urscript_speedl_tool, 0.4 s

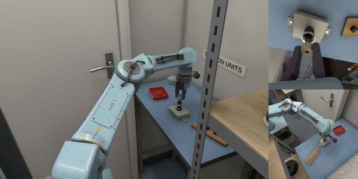R 206 502 809, -1 100 0, 75 1 -66, 23. Camera 609, -2 49 87, 100 5 0

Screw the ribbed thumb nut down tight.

speedl(in_tool([-0.013, -0.003, -0.002, -0.01, 0.01, 1.19]), a=5)
rq_move(255)
